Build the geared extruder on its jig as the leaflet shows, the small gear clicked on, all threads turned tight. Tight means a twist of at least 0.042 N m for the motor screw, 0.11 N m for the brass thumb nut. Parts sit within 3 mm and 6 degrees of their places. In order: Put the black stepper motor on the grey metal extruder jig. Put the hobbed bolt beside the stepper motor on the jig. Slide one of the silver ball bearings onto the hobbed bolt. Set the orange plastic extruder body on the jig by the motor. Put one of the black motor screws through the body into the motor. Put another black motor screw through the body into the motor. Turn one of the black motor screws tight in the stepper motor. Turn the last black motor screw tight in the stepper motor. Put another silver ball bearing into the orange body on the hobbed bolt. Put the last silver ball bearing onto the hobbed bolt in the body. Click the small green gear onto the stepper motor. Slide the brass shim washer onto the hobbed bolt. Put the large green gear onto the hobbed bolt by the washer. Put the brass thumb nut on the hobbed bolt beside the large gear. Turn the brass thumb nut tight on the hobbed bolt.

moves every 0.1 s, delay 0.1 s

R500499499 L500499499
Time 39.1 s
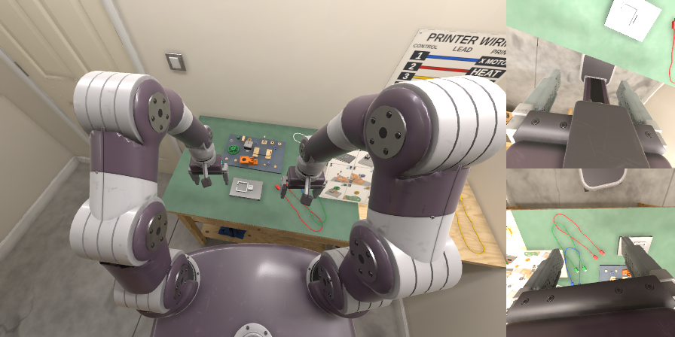C556 R536651325499600500400499499094e544536286 L464660341500600500600500501094e459545302 E500556

B500500502
B500500508
B501501516
B501502524
B501502531
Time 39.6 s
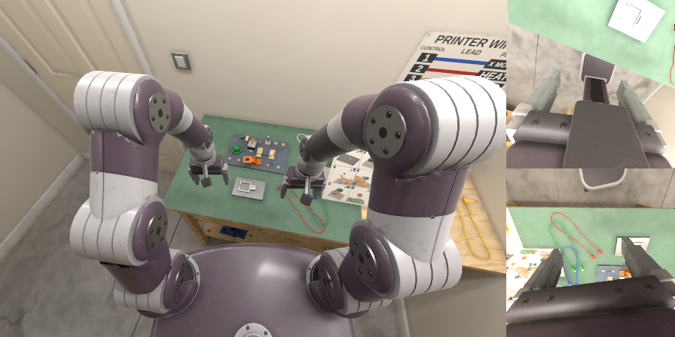C556 R536651325499600500400499499094e543536286 L464660341500600499600500501094e458545302 E500556

B502502538
B502502546
B502502552
B502503558
B503504562
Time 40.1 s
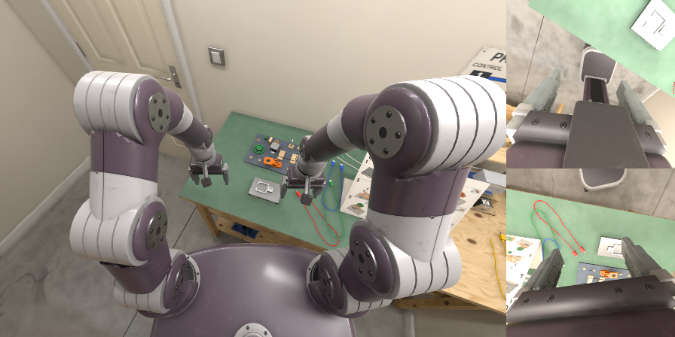C556 R536651325499600500400499499094e544536286 L464660341500600499600500501094e459545302 E500556

B503504568
B503504572
B503504575
B503504578
B503504580
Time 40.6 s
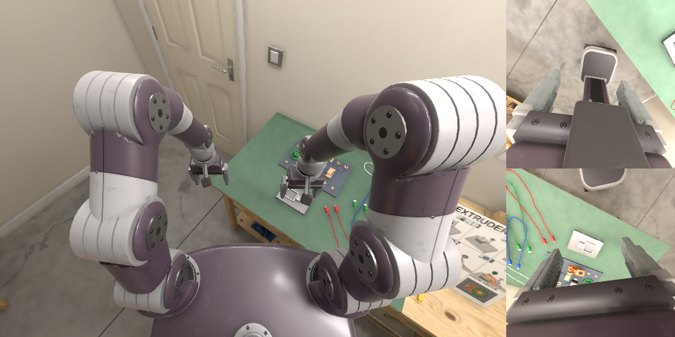C556 R536651325499600500400499499094e544536286 L464660341500600499600500501094e459545301 E500556

B503504581
B503505581
B503505581
B503504579
B503504577
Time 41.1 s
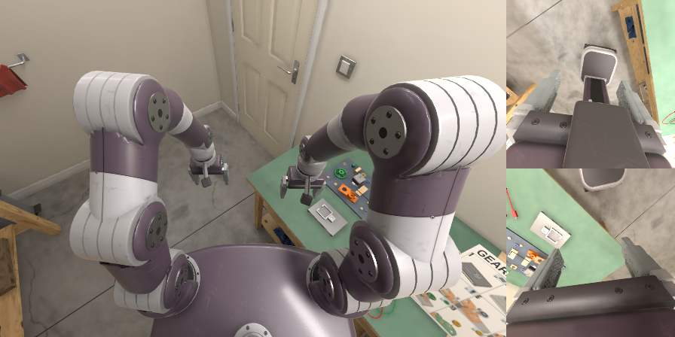C556 R536651325500600500400500499094e544536286 L464660341500600499600500501094e459545301 E500556

B503504575
B503504570
B503504567
B502503562
B502503556
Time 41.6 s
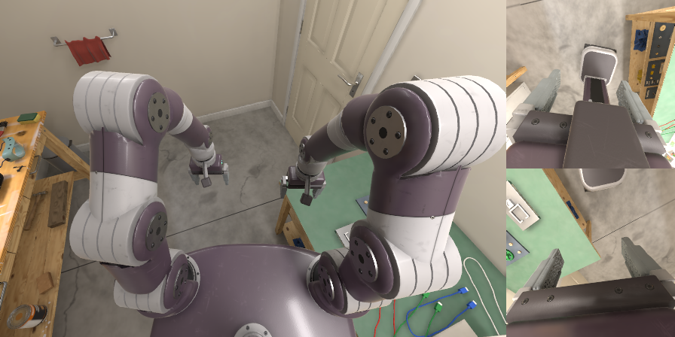C556 R536651325500600500400500499094e544536286 L464660341500600499600500501094e459545301 E500556

B502503550
B502502544
B502501536
B501501530
B501501522
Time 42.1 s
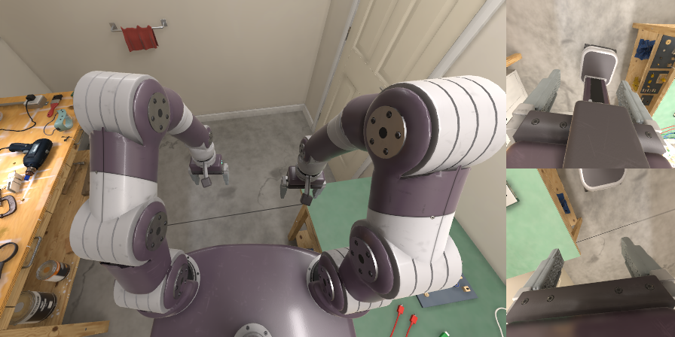C556 R536651325500600500400500499094e544536286 L464660341500600499600500501094e459545302 E500556

B501501514
B500500506
B500493501
B502479500
B504466500
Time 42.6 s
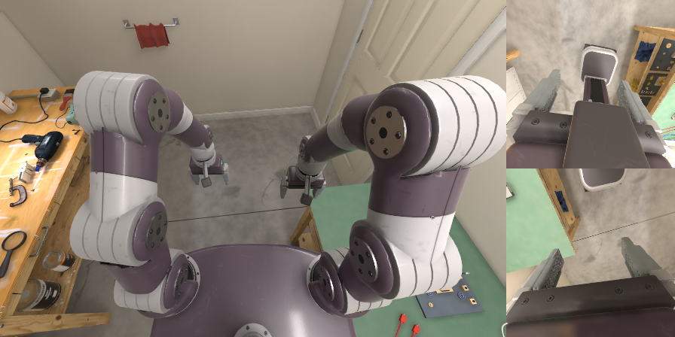C556 R537651325500600500400500499094e547536286 L466660341501600500600499501094e462545302 E500556

B505461500
B504465500
B502478500
hold
hold
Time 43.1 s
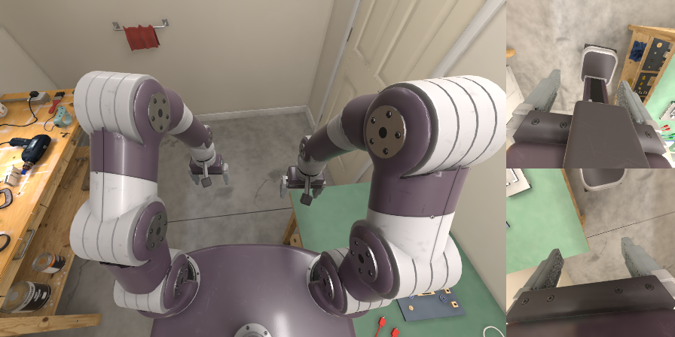C556 R533652325498600500400498499094e539536285 L462659341499600499600501501094e454545301 E500556

hold
hold
hold
hold
hold
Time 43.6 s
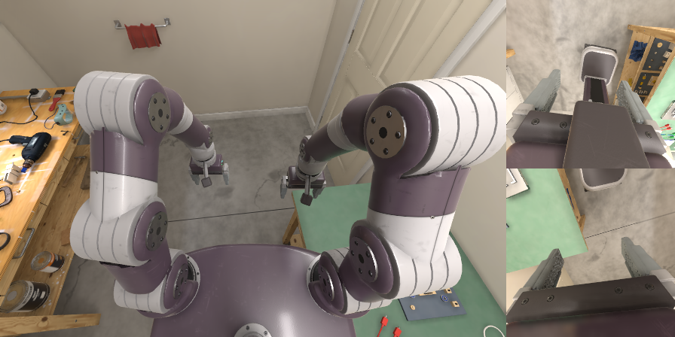C556 R536651325499600500400499499094e543536286 L464660341500600499600500501094e458545302 E500556

R498499498
hold
hold
R500502499 L500502499
R501508499e500509500 L501508499e500509500
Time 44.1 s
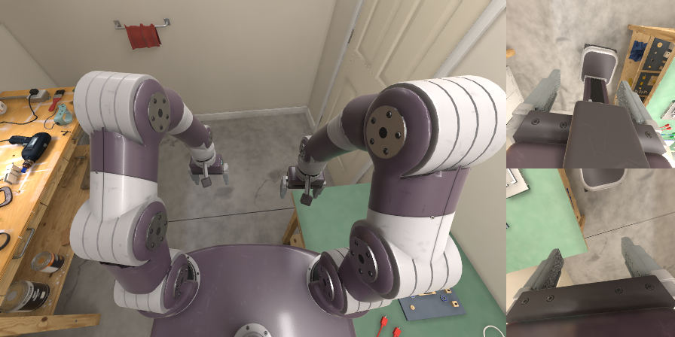C556 R536652325500600500400500499094e544537286 L464660341500600499600500501094e459545302 E500556

R501516499e500517499 L501516499e500517499
R500522499e500522501 L500521499e500522500
R500523499e500522503 L500522499e500522502
R500521499e500521501 L500521499e500521501
R500514499e501518495 L500515499e500518497
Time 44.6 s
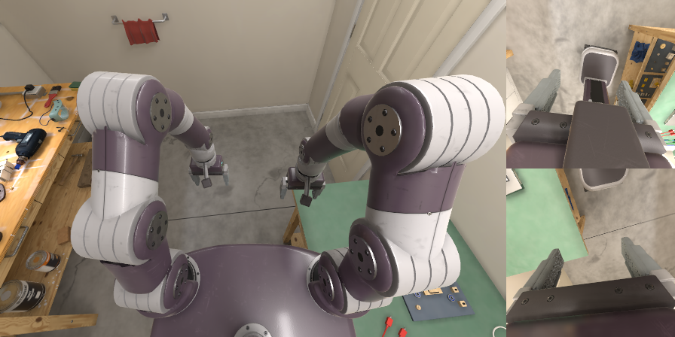C556 R536653325499600500400499499094e544537287 L464661341500600499600500501094e459546303 E500556

R500506498e501510495 L500506499e500509496
R500501498
hold
L500500499
hold
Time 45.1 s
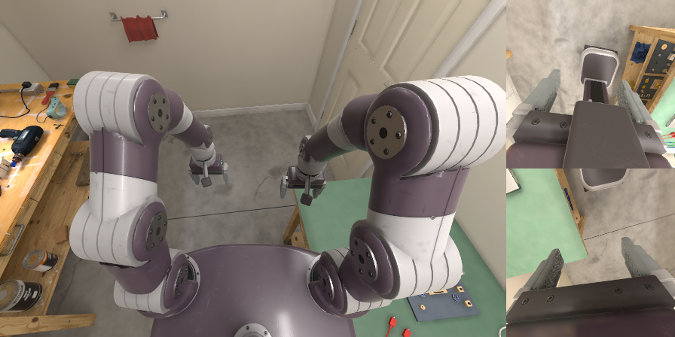C556 R536651325499600500400499499094e544536286 L464660341500600500600500501094e459545302 E500556

E499500
E487500
E464501
E432502
E401503
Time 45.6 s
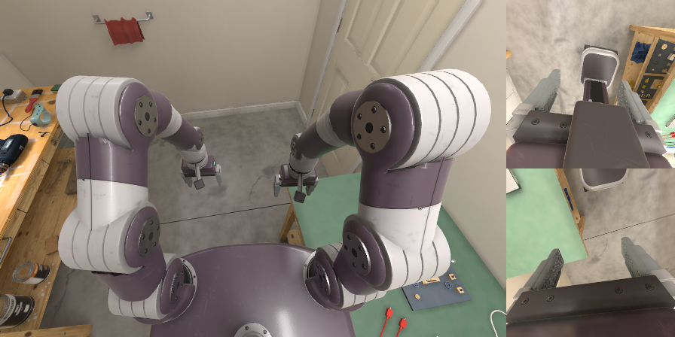C556 R523651329499600500401499486094e536536291 L450660335500600499599500514094e450545296 E493556

E375503
E357504
E348504
E349504
E360504
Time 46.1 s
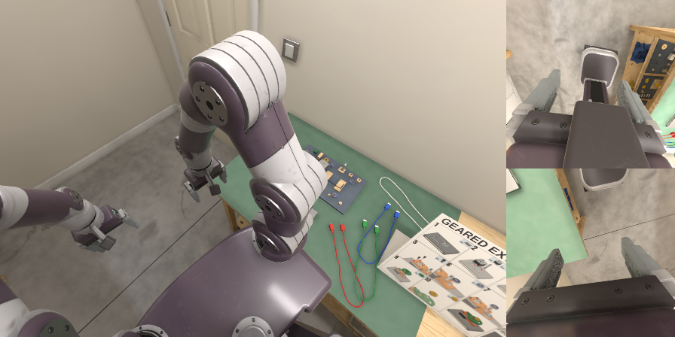C558 R449651317500600499438499421094e485536299 L392659271500600500562500578094e419545242 E449557

E380503
E408503
E442502
hold
hold
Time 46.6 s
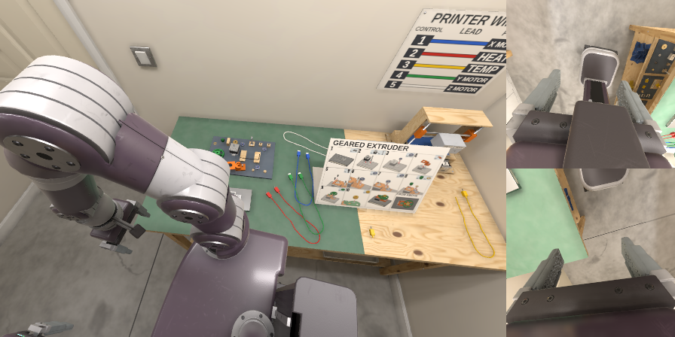C558 R415651283500600499482499402094e455536283 L386659216501600500519500598094e423544203 E421558

hold
hold
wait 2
R505499507500500500464
R509500515
R514504526
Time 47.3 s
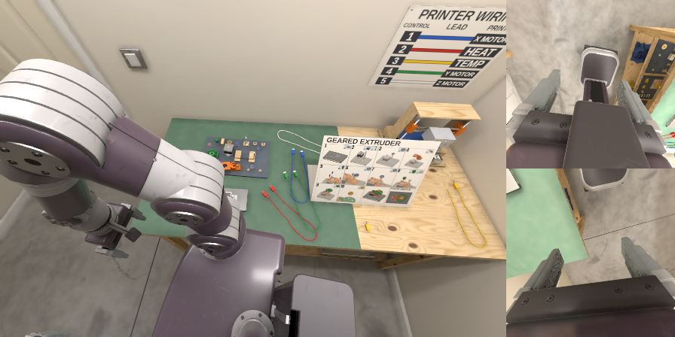C558 R416651284500600499483499401070e456535284 L386659215501600500518500598094e424544202 E421558

R518507536
R522510545
R524512550
R526514552
R527514553
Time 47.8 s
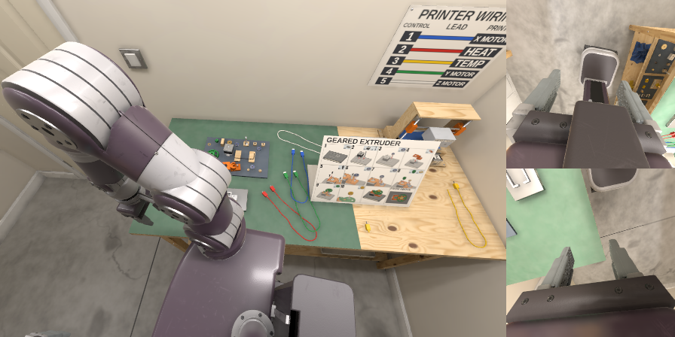C558 R426656307500600498483498402058e456537296 L386659215501600500518500598094e423544202 E421558

R527513553
R526513553
R526514553
R526514552
R526513553
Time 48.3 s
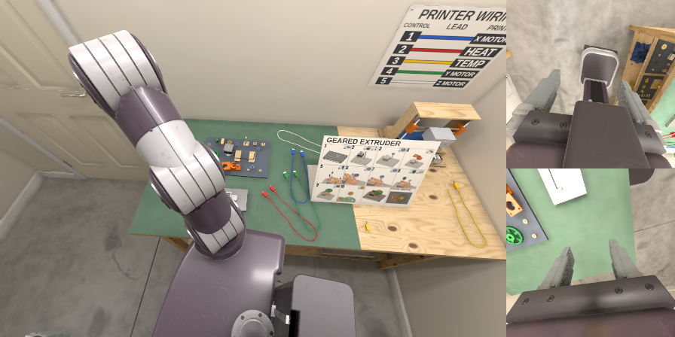C558 R439664337499600498483498402058e458544317 L386659215501600500518500598094e423544202 E421558

R527513553
R527516552
R526518552
R526518552
R526518551
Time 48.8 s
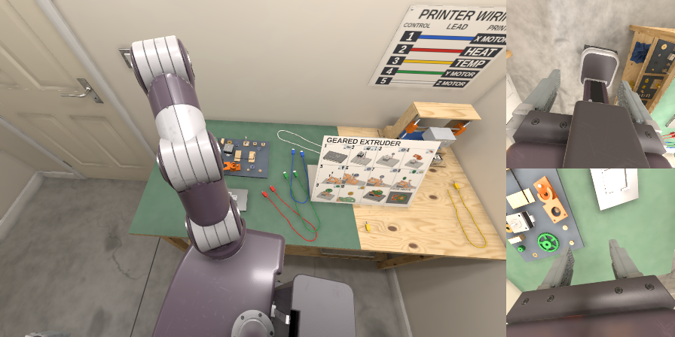C558 R452674367499600498483498402058e465557337 L386659215500600500518500598094e423544202 E421558

R526518550
R525518549
R522517545
R520516540
R517513531
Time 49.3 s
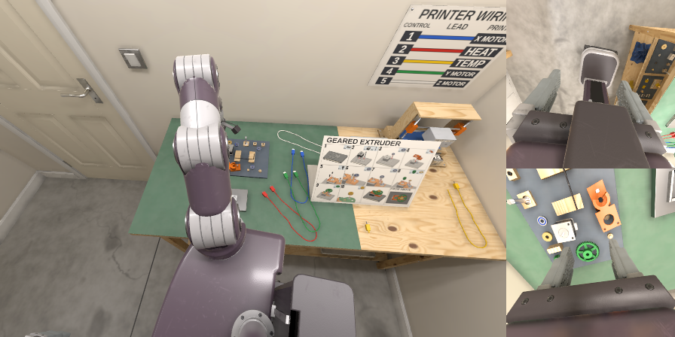C558 R464684393499600498483498401058e472574351 L386659214500600500518500598094e423544202 E421558

R513510523
R508507516
R505505509
R502502503
hold
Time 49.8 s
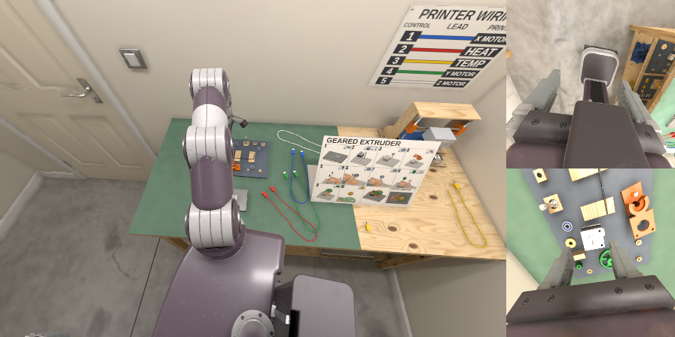C558 R468689403499600499483499401058e474581355 L386659214500600500518500598094e423544201 E421558

hold
R501499499
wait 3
R501498499
hold
hold
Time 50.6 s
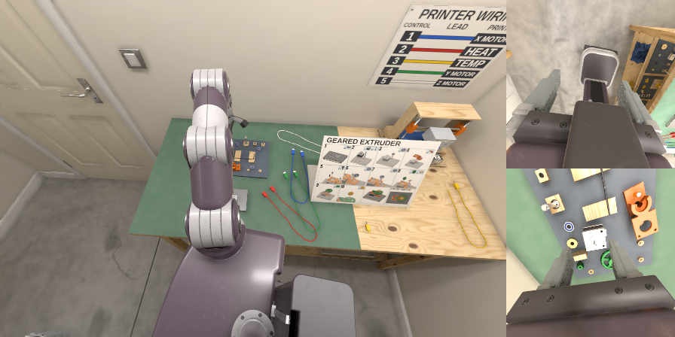C558 R468689403500600500483500401058e474581355 L386659214500600500518500598094e423544202 E421558

hold
R498505496500499499495
R496512493
R497518494501499500500
R500521497
R501522499
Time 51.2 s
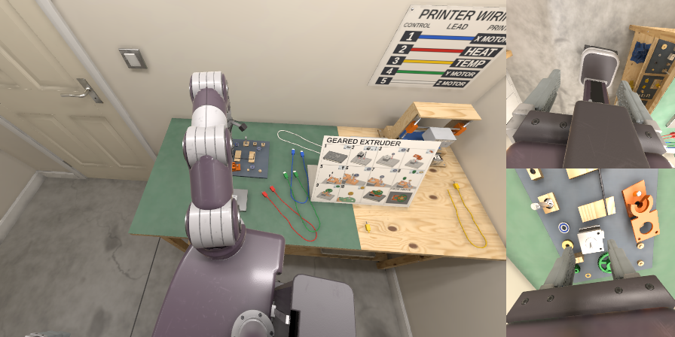C558 R467696402500600500484500401053e473586356 L386659214501600500518500598094e423544202 E421558

R501520499
R500514499
R500508499
hold
hold
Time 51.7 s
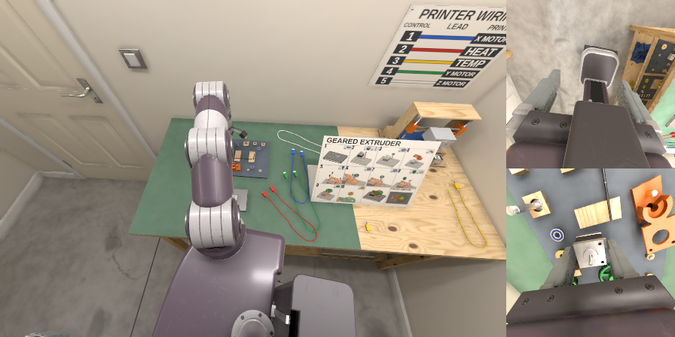C558 R467704402500600500484500401053e473592358 L386659214500600500518500598094e423544201 E421558

hold
R501499499
R501499499500500500460
R501499499500500500460
R501499499500500500460
R501499499500500500490
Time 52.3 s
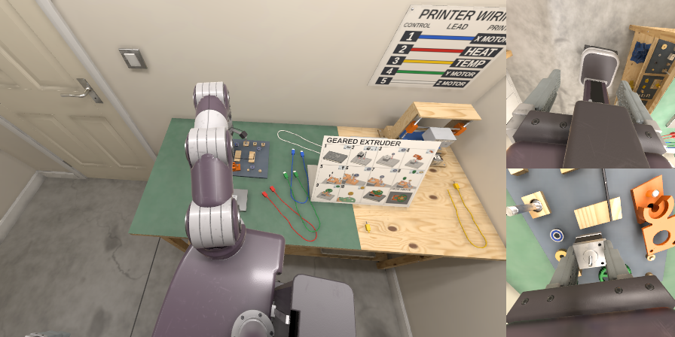C558 R467704402500600500484500401042e473592358 L386659214501600500518500598094e423544202 E421558

R501499499500500500490
R501499499500500500490
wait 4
R501490499
R501480498
R502471493500502500500
R504466483500507500500
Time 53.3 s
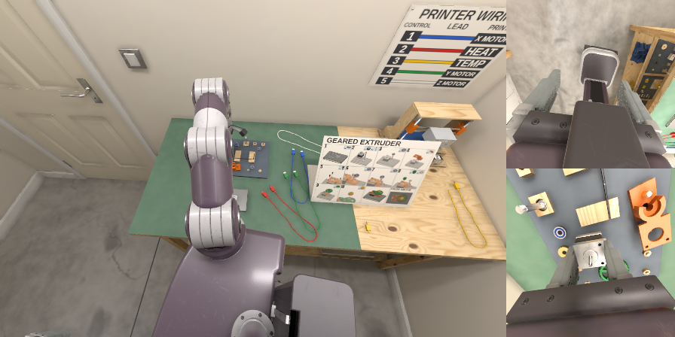C559 R468697400500600501483501401042e473585355 L386659214501600500518500598094e423544201 E421558

R504463469500517500500
R503465456500527500500
R500473449499534500500
R497483449499537501500
R496490450499539501500
